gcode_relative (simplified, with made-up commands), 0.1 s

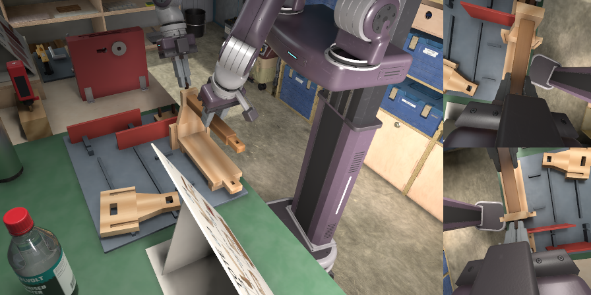R 422 -13 201, -9 43 -90, 97 23 1, 6. L 386 137 175, 10 -40 -91, -97 -24 0, 27. Camera 594 811 656, -26 -73 -63, -95 30 4

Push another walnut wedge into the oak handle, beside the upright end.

T1 G91 G1 X-0.1 Y1.2 Z-0.9 A0.0 B0.0 C0.0 S0.2
T2 G91 G1 X0.0 Y0.0 Z0.0 A0.0 B0.0 C0.0 S0.0
